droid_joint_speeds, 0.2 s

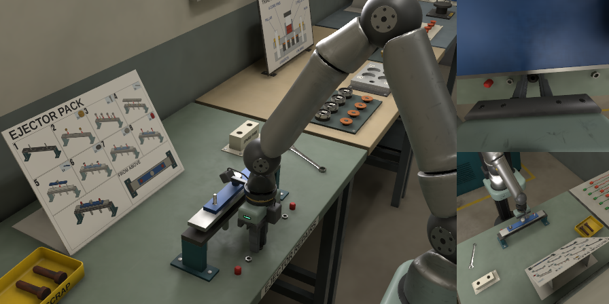R joints 26 29 29 128 -28 30 24, 433 -5 13, -1 0 -100, 0 -100 0, 23. Torso joints 516. Camera 11 841 795, 44 -74 -50, -86 -52 1

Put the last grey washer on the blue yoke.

[0.06, -0.08, 0.07, 0.00, 0.08, 0.08, -0.07, 1.00, 0.000]
